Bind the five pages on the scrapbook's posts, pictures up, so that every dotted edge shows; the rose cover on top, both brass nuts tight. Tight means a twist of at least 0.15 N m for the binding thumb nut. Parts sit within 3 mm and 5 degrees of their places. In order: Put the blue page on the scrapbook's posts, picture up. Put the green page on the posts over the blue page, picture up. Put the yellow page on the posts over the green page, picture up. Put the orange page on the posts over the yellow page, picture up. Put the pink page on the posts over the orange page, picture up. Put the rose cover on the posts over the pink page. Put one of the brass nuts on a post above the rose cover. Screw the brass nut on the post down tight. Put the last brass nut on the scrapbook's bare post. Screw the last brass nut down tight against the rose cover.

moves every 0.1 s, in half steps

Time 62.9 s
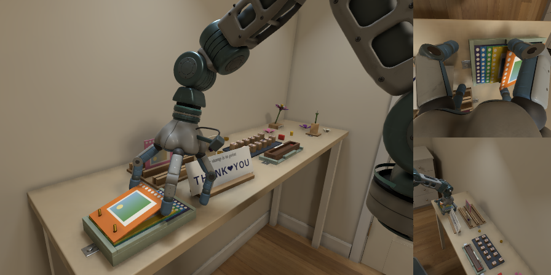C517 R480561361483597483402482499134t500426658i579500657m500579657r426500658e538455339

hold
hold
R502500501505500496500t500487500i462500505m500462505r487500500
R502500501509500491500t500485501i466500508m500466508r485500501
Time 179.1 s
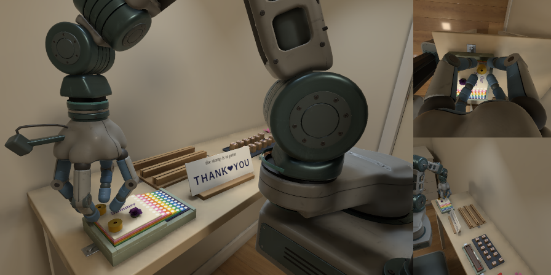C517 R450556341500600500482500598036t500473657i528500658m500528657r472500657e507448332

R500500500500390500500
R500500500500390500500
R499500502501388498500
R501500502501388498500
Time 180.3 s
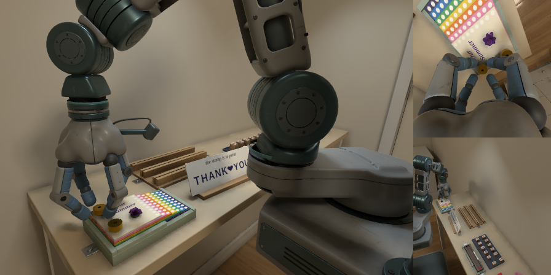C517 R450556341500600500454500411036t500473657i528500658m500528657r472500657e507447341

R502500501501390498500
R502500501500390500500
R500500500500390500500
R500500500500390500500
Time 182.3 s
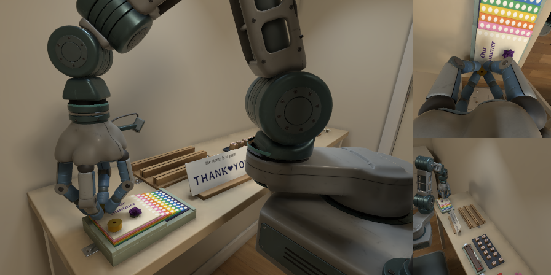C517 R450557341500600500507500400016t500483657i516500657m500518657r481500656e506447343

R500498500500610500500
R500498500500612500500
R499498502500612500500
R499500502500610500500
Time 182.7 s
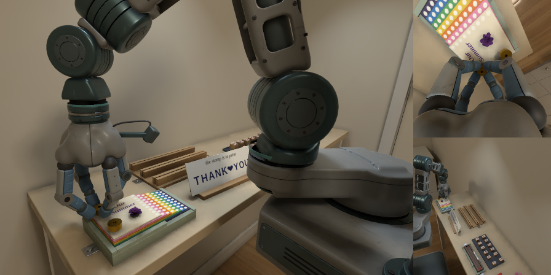C517 R450557340500600500432500427016t500483657i516500657m500518657r481500656e507447340

R499500502500610500500
R499498502500612500500
R499498502500612500500
R499498502500610500500
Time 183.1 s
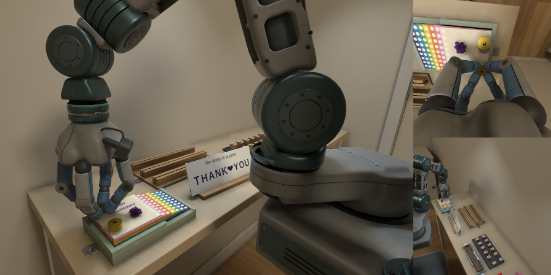C517 R450557340500600500400500500016t500483657i516500657m500518656r482500656e507447337

R499500502500610500500
R501500502500612500500
R501498502500612500500e501502480
R502498501500610500500
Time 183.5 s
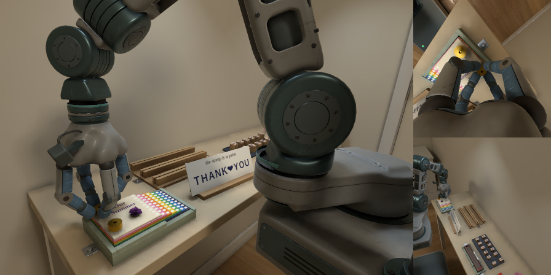C517 R450557341500600499432500573016t500483657i516500657m500518656r482500656e506448334

R502498501500610500500
R501500502500612500500
R502500501500612500500
R502500501500610500500
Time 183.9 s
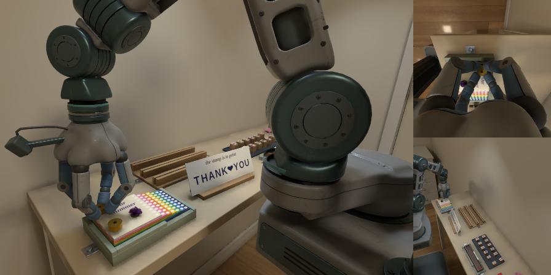C517 R450557341500600500508500600016t500483657i516500657m500518656r482500656e507448331

R502500501500610500500
R502498501501610498500
R502498501501610498500
R502500501500612500500
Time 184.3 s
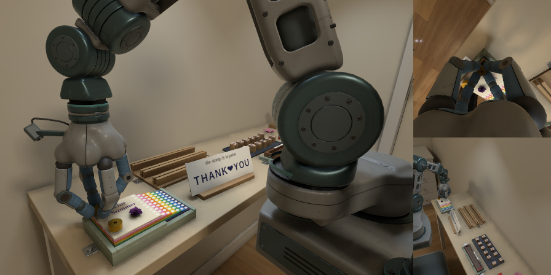C517 R450557341500600500578500563016t500483657i516500657m500518656r481500656e507449329

R502498501500612500500
R500498500500604500500
R500498500500564500500
R500498500500524500500
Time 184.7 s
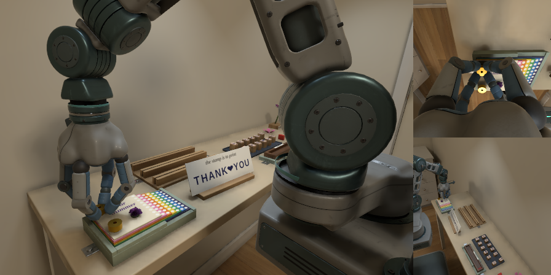C517 R450557341500600500600500499016t500483657i516500657m500518656r481500656e507449328

Rt500509496i486499493m500487493r514499493
Rt500507497i489499495m499490495r511499495
Rt500505498i492499496m500492496r509499496
R501500498500496500500t500502499i497500499m500497499r503500499
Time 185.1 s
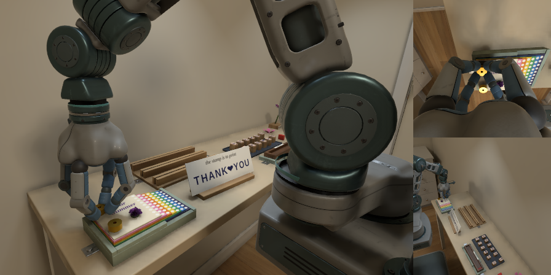C517 R450557341500600500600500497017t500483657i517500657m500518657r481500657e507450328

Rt500499500i501500500m500501500r499500500
R500498500500496500500t500497500i503500500m500503500r497500500
R500498500500488500500t500495500i505500500m500505500r495500500
R500498500500452500500t500491500i510500500m500508500r492500500
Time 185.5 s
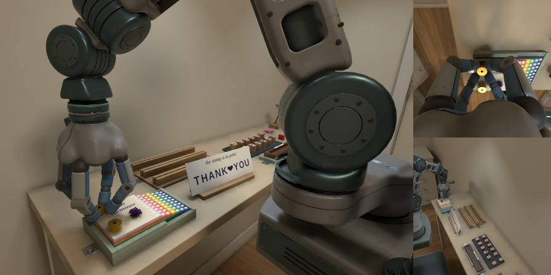C517 R450557341500600500600500506025t500478657i521500657m500522657r477500657e507449328

R501498502500414500500t500493500i508500500m500506500r495500500e502500501
R499498502500396500500r497500500
R500498500500390500500
R500498500500388500500
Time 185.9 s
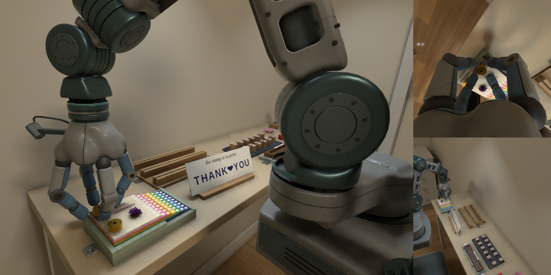C517 R450557341500600500575500567035t500473657i527500657m500527657r473500657e507449329

R502498501500390500500
R502498499500390500500r499500500
R500500500500390500500
R499500502500390500500
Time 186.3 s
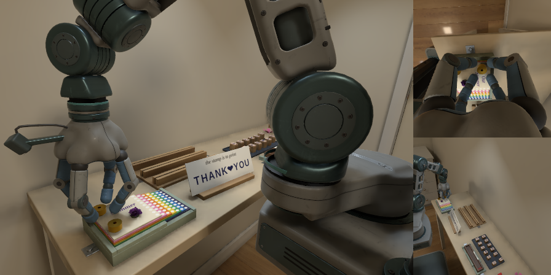C517 R450557341500600500492500600036t500473657i528500657m500527657r473500657e507448331

R500500500500390500500
R502500501500388500500
R500498500500388500500
R500498500500390500500
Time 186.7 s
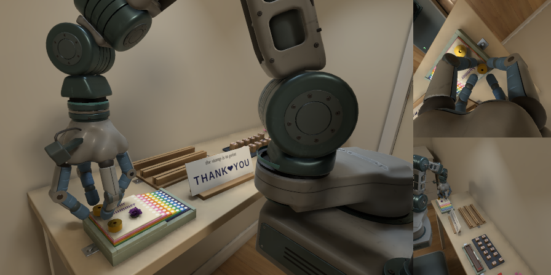C517 R450556341500600500421500561036t500473657i528500657m500527657r472500657e507447334

R500500500500390500500
R500500500500390500500
R500500500500390500500e497500510
R502500501501390498500
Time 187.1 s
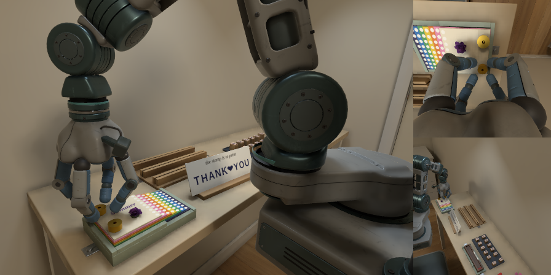C517 R450556341500600500401500485036t500473657i528500657m500527657r472500657e507447337

R502500501501390498500
R499500502500390500500
R500502500500390500500
R501502498500390500500
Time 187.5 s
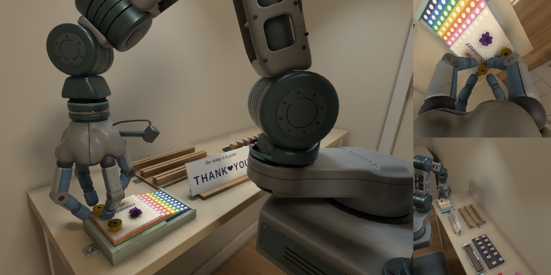C517 R450557341500600500444500417036t500473657i528500657m500527657r472500657e507447340

R500502500500388500500t500504500i495500500m500496500r504500500
R499502502500388500500
R500502500500398500500t500504500i495500500r504500500
R500500500500438500500t500504500i495500500m500496500r504500500
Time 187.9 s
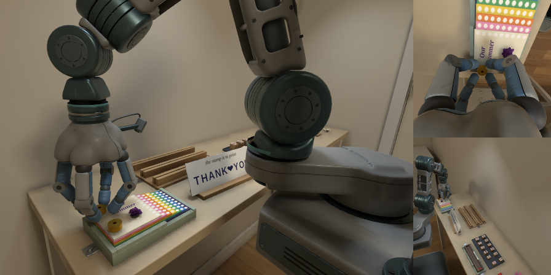C517 R450557341500600500516500401028t500477657i523500657m500523657r476500657e506447344

Rt500504500i495500500r504500500
R500500500500502500500t500504500i495500500m500496500r504500500
R500500500500512500500t500504500i495500500m500496500r504500500
R500500500500548500500t500504500i499500500m500499500r504500500e500500485
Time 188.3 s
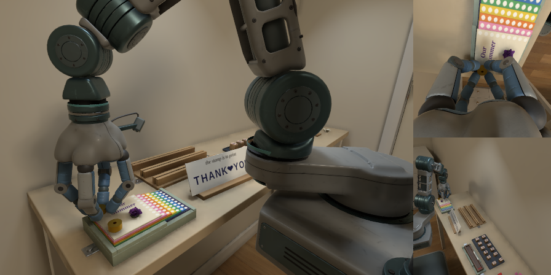C517 R450557341500600500512500401020t500481657i519500658m500521658r480500657e506447345

R500500500500586500500t500505500m500501500r499500500
R500500500500604500500t500501500i498500499m500499500r501500500
R502500501500608500500t500504498i490500496m500492497r507500497
R500500500500610500500t500508495i483500492m500485493r515500493
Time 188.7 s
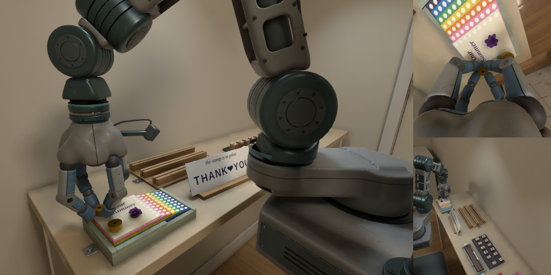C517 R450557341500600500449500414019t500483658i518500658m500521658r481500657e507447341

R500500500500610500500t500511493i480500489m500480489r519500490
R500500500500610500500m500481490
R500500500500610500500t500510495m500482491r517500491
R500498500500610500500
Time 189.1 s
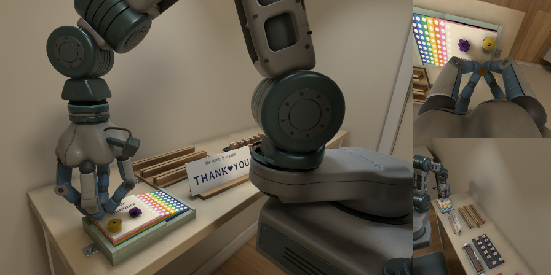C517 R450557341500600500401500489016t500484656i517500657m500519657r482500657e506447338

R500498500500610500500i482500490
R499498502500610500500e501502480
R499498502500608500500
R499498502500608500500
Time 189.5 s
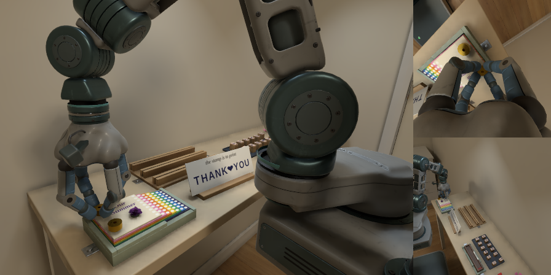C517 R450557340500600500417500556016t500484656i517500657m500519657r482500657e506448334

R499498502500610500500
R499498502500610500500
R499500502500610500500
R501500502500610500500
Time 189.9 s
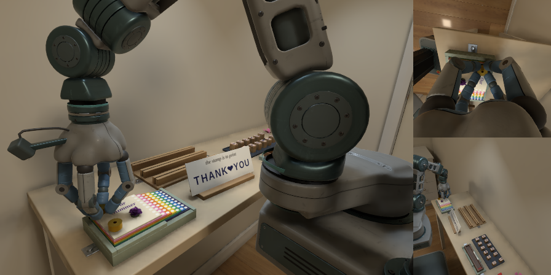C517 R450557340500600499484501599016t500484656i517500657m500519657r482500657e506448332

R501498502502610501500
R501498502502610501500
R501500502500610500500
R503500503500610500500
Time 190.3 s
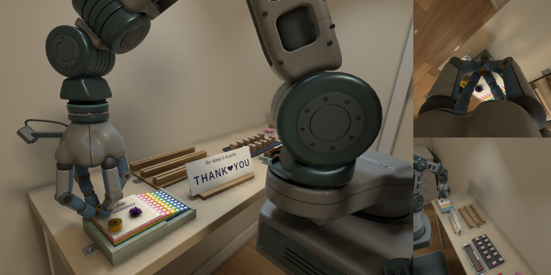C517 R450557340500600500568500573016t500484657i517500657m500519657r482500657e507449330

R504500501500610500500
R504500501500610500500
R504500501500604500500
R503498503501566498500
